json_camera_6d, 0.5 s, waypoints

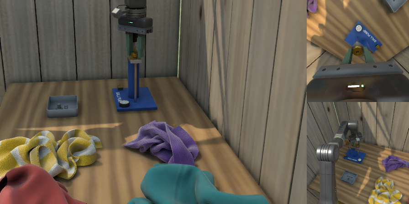R -61 -167 1463, -2 93 37, -83 -22 52, 34. Base. Camera 575, 2 -93 -37
{"arm": {"position": [-0.061, -0.167, 1.463], "rotation": [-0.564, 0.293, -0.772, -0.826, -0.219, 0.520], "gripper": 0.034}, "base": [0.000, 0.000, 0.000]}

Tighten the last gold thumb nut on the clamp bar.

{"arm": {"position": [-0.061, -0.166, 1.463], "rotation": [0.446, 0.332, -0.831, -0.895, 0.148, -0.421], "gripper": 0.034}, "base": [0.000, 0.000, 0.000]}
